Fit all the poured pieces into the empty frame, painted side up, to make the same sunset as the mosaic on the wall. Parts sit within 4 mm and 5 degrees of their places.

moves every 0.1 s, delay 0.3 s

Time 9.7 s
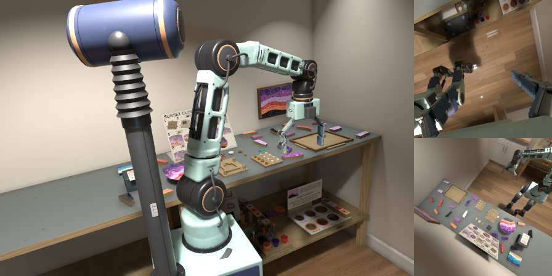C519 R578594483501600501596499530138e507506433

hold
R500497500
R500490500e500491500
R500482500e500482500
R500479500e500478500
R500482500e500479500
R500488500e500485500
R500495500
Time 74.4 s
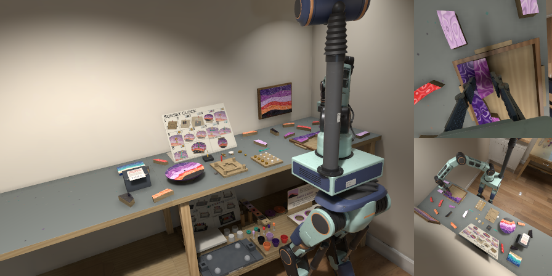C519 R673646669501600501540501408042e658538589

hold
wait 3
R500494500
R498488501
R489481504
R476479508499498500494
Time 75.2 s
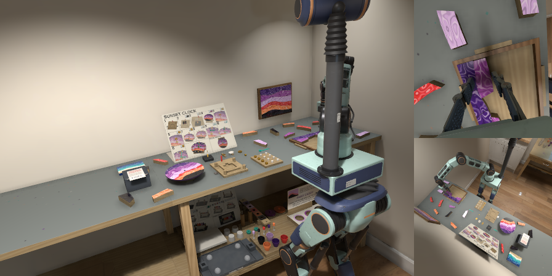C519 R673645669501600501540501408051e658538589

R462484514499496500500
R454494517499496500500
R449499519500496500500
R449500518500495500500
R450500518500495501500
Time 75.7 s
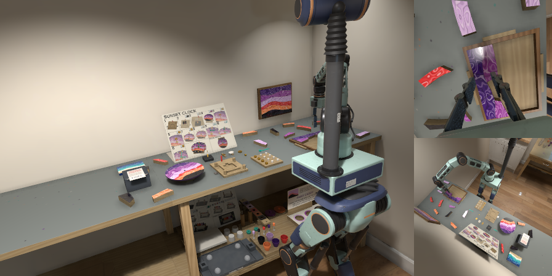C519 R661637673500600501543501410045e653535590

R449501518499495501500e479515515
R451503517499496500500
R455505516500497500500
R468509511
R483511506
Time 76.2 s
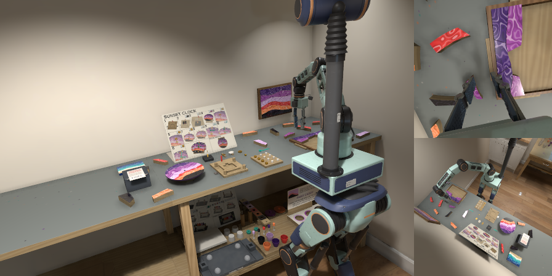C519 R633637681500600499551499414045e640540597

R494508503
R497504502
R499501501500499500500
hold
hold
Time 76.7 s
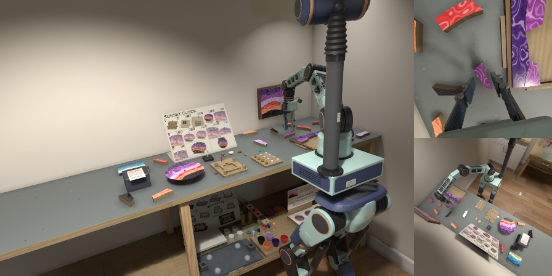C519 R620641685500600499553500415045e632547602

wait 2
R501506500501500501500
R500511501
R500514500
R499513500
R500510500
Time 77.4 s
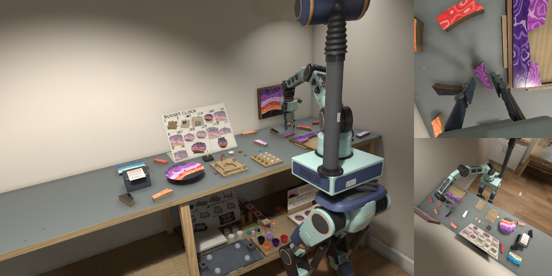C519 R620642686500600500553500415045e632547602

R500505500
hold
R500500500
R501500500500500500460
R500500500500500500460
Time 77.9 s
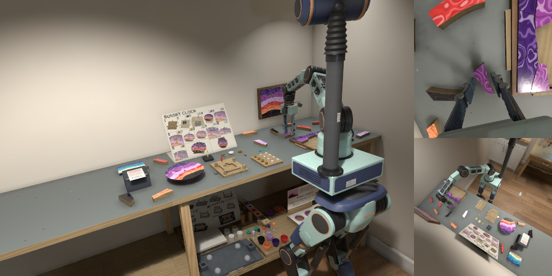C519 R620648686499600500553500415045e632550603

R500500500500500500460
R500500500500499500462
hold
hold
hold
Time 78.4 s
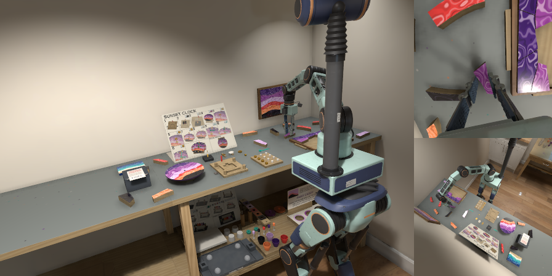C519 R620648686499600500553501415031e632549603

hold
R500494500
R501487500500501500500
R505474496500502500500
R512466489500504500500
R525471478500507500500
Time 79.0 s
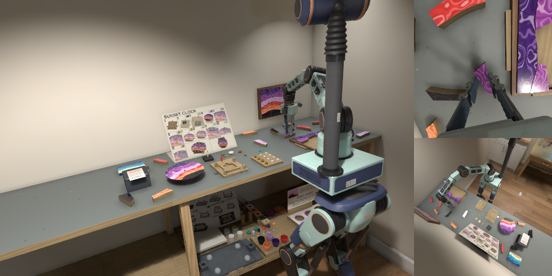C519 R620647686499600500554500416030e632549603

R538482468500509500500e524464474
R544493463499510500500e526469473
R544499462499510500500e523474474
R541505464499509500500
R538509467499507500500
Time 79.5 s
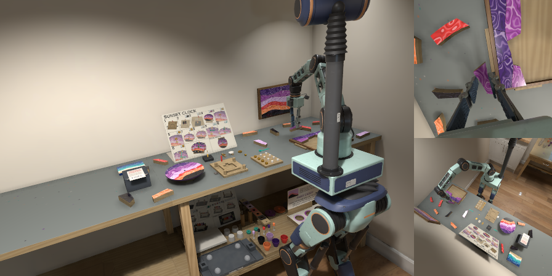C519 R631634677500600501545501411030e638534594

R526515478499504500500
R513517490
R503513497
R500506499
R500501500
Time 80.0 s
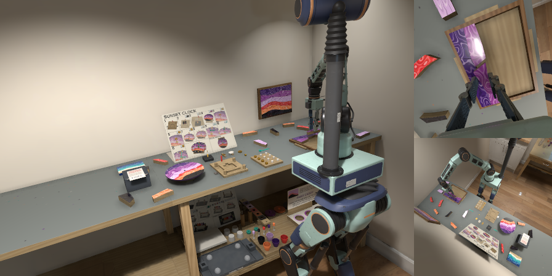C519 R652637660499600501532501405030e649524583

hold
hold
R500500500
hold
hold
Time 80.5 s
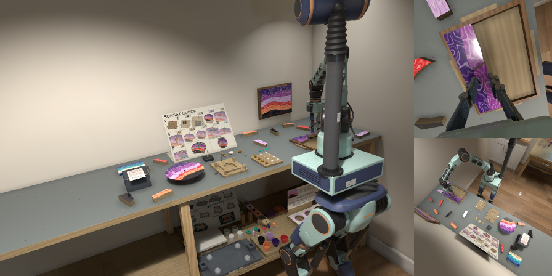C519 R653641660500600500532500405030e649526584

R500501500501500500500
hold
R500502500501500500500
R500504500
R500506500
R499506500
R499506500
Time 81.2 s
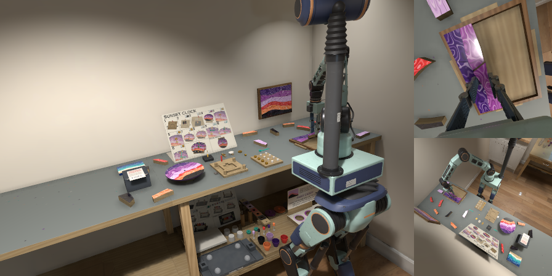C519 R653642660500600502532502405030e649525584

R500506499
R501505500
R500503502
R499501504500501500500
R499501503
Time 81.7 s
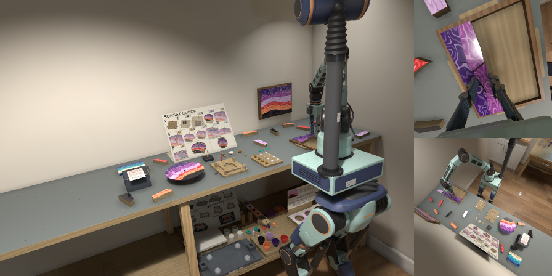C519 R653645660500600501532501405030e649527585

R500501501
hold
hold
R500500500500500500510
R500500500500500500509
hold
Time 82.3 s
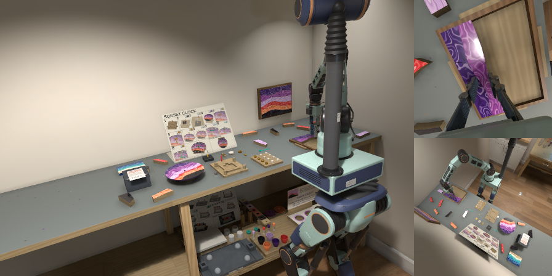C519 R653646661500600501531501405030e649528586

hold
hold
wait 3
R500494500
R498488500500499500500
R487480500500494500500
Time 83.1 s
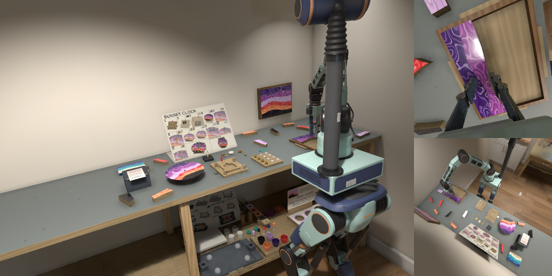C519 R653646661500600501531501405039e649528586

R474478501500487500510
R458484501500478500500e489492497
R447494501500471500500e487496501
R443499501499466499500e485500505
R441499502499462500500
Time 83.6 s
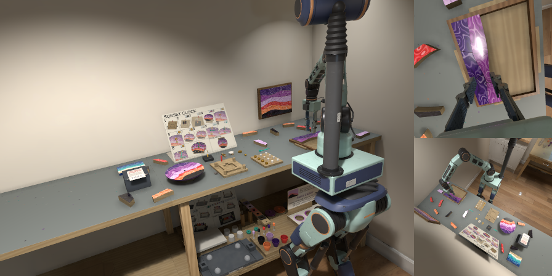C519 R647638661499600502540502408040e647524584

R442500501500461500500
R442501501500460500500
R442501501500461500500
R443500502500462501500
R442499502500463501500e484514514
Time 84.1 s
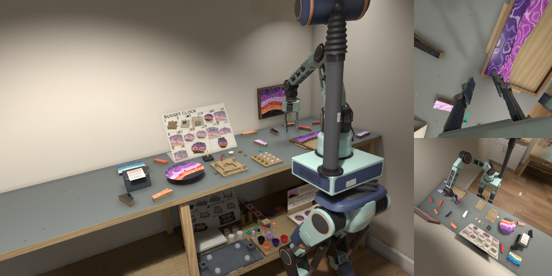C519 R614637660500600501591500458049e639524586

R443500501499465500500
R447502502500471500500
R450504502500477501500
R465508501500487501500
R480511500500495500500
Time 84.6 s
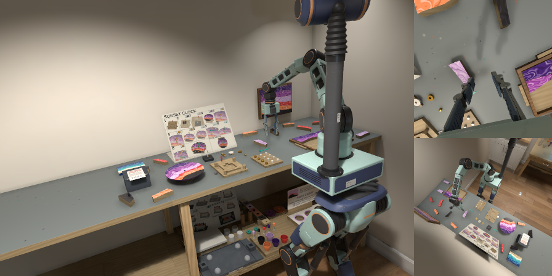C519 R583637660500600500597500526049e628530592

R492508500
R497503500
hold
hold
hold
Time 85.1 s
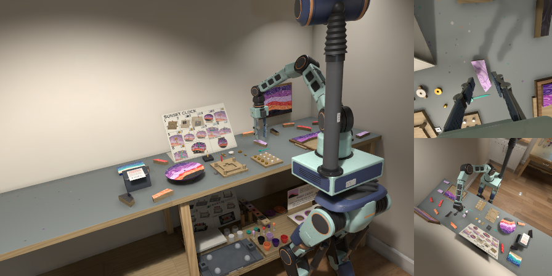C519 R569641660500600499591500542049e619536597

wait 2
R499506501
R498512501501500501500
R499516501
R500514500
R500510500
R500505500
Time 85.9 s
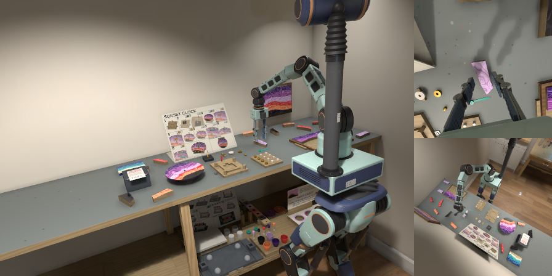C519 R568644660499600500591501541049e619537597

hold
R500501500
R500500501500500500460
R500500501500500500460
R500500500500500500460
R500500499500500500463
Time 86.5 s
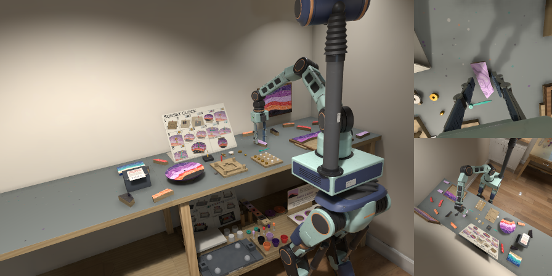C519 R568648660499600500591501541049e619539598

hold
hold
hold
hold
R500494500
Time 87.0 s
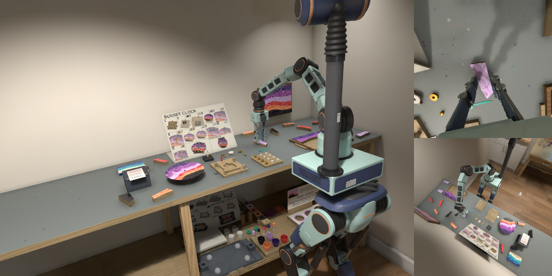C519 R568648660499600500591501541033e619539598

R501487500500501500500
R506474500500506500500e506488493
R515466499500512499500e510481489
R533470497500520500500
R548482495499527500500
R557493494499531500500
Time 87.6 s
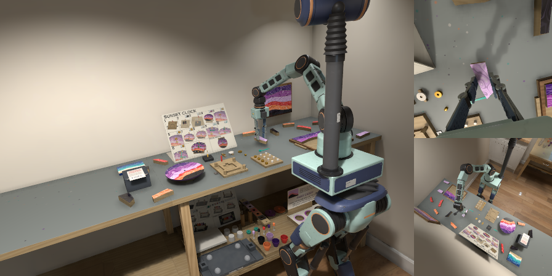C519 R570640660499600501593500536033e620536597

R558498494499533499500
R558500494499535499500
R558500494500537500500e519489486
R558500494500538500500e519491486
R558500494500537499500e516492488
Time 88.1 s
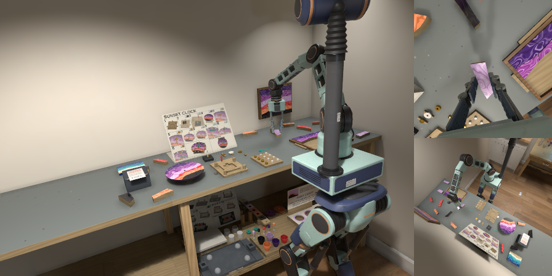C519 R598633658500600500598500482033e631524588

R558500494499537499500
R557500494500536499500
R558500494500534499500
R558501494500531499500
R556504494500527499500
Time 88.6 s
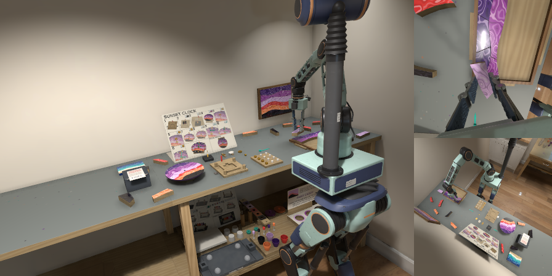C519 R630633656500600500563500422033e641519581

R549509495500522499500
R533514497500513500500
R516517499500505500500e511509504
R505511500
R501505500
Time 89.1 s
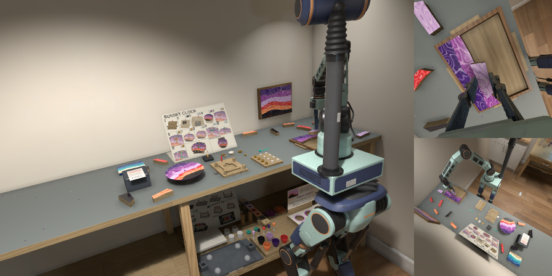C519 R659636654500600500517500401033e648520579

hold
hold
hold
hold
hold
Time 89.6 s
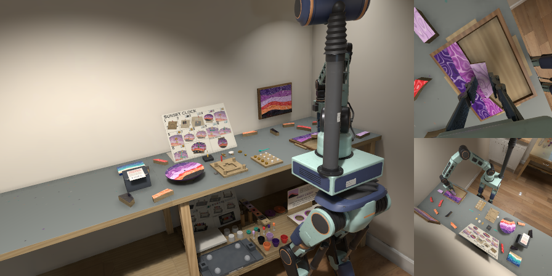C519 R661640654501600500515500401033e651522580

R499500500
R498502500501500500500
R497503500
R499505500
R500506500
R500506500
R500505500
R500505500
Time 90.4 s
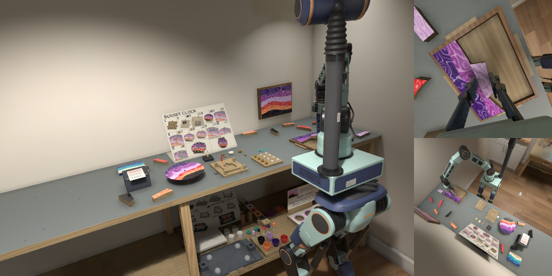C519 R660642654501600501515501401033e651522581

R500506500
R499504501
R499502501
R499501501
hold
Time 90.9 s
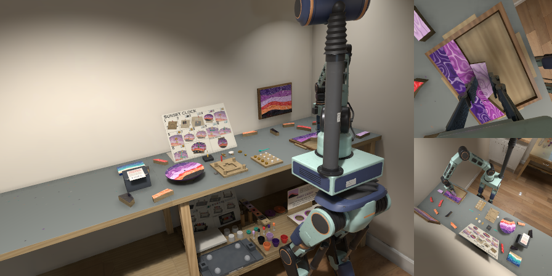C519 R660645654501600501515501401033e651524582

R500501501
hold
hold
hold
R500500499501500500510
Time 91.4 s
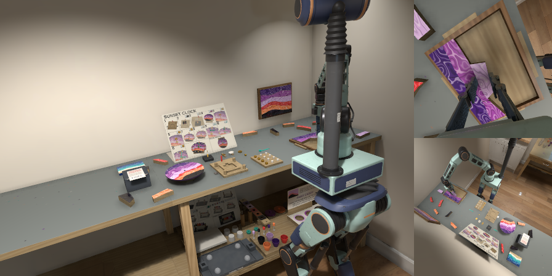C519 R660645655501600501515501401033e651524582

R500500500501500500509
hold
hold
R500500500
hold
hold
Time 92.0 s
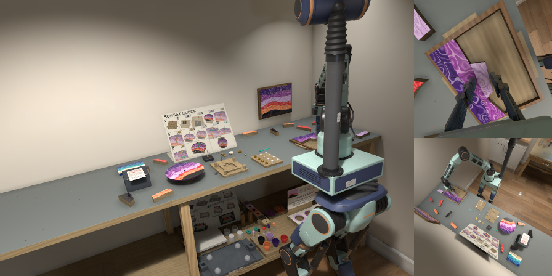C519 R660645655501600502515502401042e651524582

hold
R500494500
R502488500500499500500
R516481499499497500500
R533479499499495500504
R549485499500491500500
R558494499500488500500
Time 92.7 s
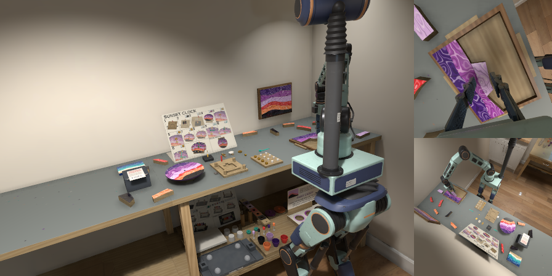C519 R661642654501600502516502401042e651523581

R562500499499487500500e533520497
R562501499499486500500
R563501498500486500500
R561501499500487500500
R561502499500488500500
